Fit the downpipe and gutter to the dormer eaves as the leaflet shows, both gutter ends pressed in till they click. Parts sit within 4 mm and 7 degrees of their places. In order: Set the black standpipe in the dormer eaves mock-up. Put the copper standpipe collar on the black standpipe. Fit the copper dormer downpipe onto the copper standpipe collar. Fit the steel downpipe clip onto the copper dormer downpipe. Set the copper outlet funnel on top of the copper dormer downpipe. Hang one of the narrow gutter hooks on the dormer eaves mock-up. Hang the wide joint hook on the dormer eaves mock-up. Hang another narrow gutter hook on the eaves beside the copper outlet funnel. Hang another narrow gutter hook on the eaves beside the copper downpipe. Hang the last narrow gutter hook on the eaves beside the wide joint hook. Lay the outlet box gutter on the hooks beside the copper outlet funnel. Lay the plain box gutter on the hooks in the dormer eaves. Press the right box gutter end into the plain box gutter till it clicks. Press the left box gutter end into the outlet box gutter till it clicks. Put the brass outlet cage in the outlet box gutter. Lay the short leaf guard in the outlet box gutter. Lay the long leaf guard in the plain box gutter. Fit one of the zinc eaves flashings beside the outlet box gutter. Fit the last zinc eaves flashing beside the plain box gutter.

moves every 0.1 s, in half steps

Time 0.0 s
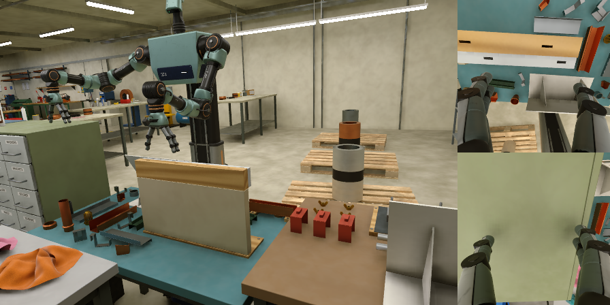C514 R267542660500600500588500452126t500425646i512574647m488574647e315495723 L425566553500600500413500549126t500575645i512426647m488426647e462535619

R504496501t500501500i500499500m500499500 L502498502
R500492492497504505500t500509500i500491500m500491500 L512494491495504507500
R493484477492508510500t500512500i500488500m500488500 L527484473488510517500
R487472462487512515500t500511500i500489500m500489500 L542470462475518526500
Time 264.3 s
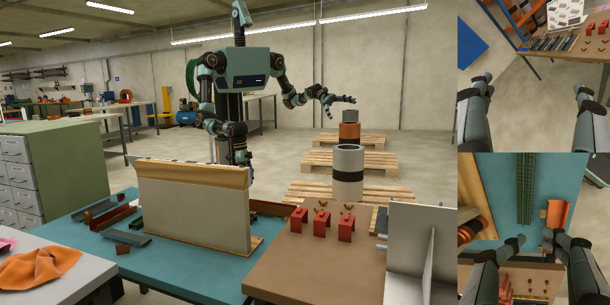C514 R514616568513598486544507589023t500479645i512520647m488520646e466553646 L646550651538539416415552486126t500575645i512426647m488426647e606544775

R589566524497508487500
R590562525497508490500
R584556528495504494500
R572544525496502495500
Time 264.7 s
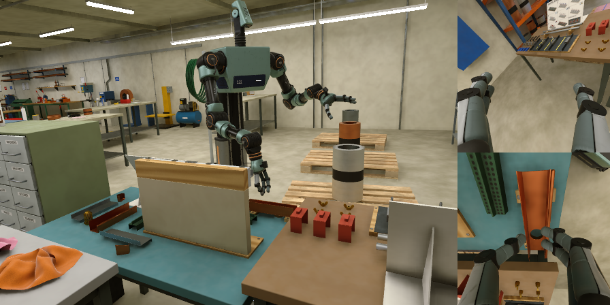C514 R533628573518597483548507587023t500479645i512520647m488520646e481555650 L646550651538539416415551486126t500575645i512426647m488426647e605544775

R552530521
R534518515497500497500
R520510512
hold
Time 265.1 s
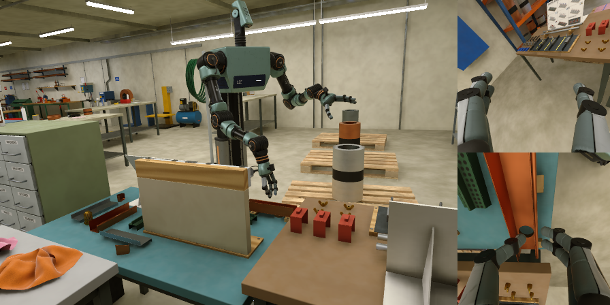C514 R540632576519596482549507587023t500479645i512520647m488520646e487554652 L646550651538539416415551486126t500575645i512426647m488426647e606544775

hold
hold
R498498501
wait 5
R496498498
hold
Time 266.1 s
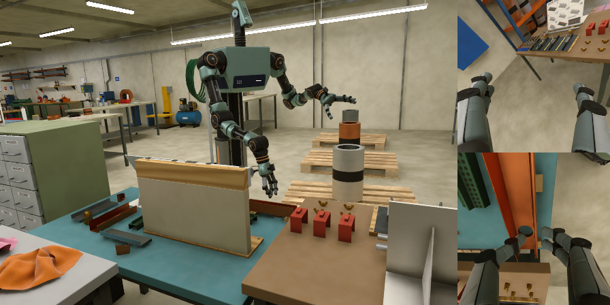C514 R540632576519596482549507587023t500479645i512520647m488520646e487554652 L646550651538539416415551486126t500575645i512426647m488426647e606544775

hold
hold
R497518497t500501500i500499500
R496538495t500507498i500494498m500495499
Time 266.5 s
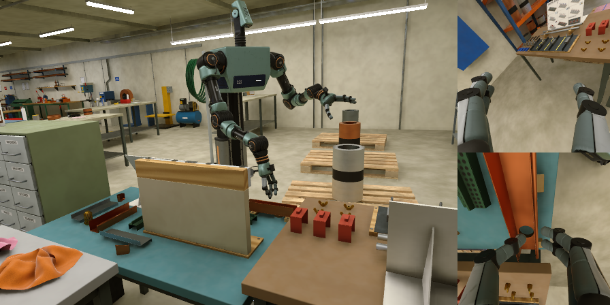C514 R540634576520596482549507587023t500479645i512519647m488520646e487554651 L646549651538539416415551486126t500575645i512426647m488426647e606544775

R495546497t500503500i500496500m500497500
R497544497t500506498i500495498m500496499
R497538500t500513495i500489497m500489497
R498526501i500490496m500491497
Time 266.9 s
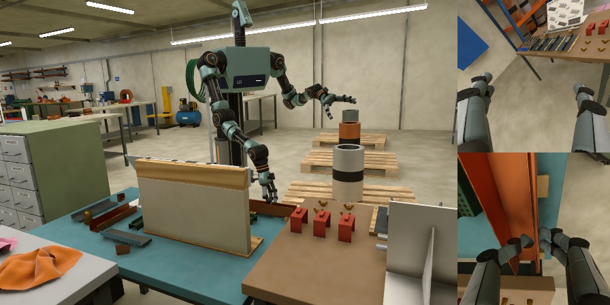C514 R539643575520596482548507587010t500486643i512514645m488515645e490552646 L646550651538539416415551486126t500575645i512426647m488426647e606544775

R498512501t500511496i500490497m500491497
Rt500493504i500506503m500503502
Rt500490505i500509504m500504502
Rt500495503i500504502m500501501
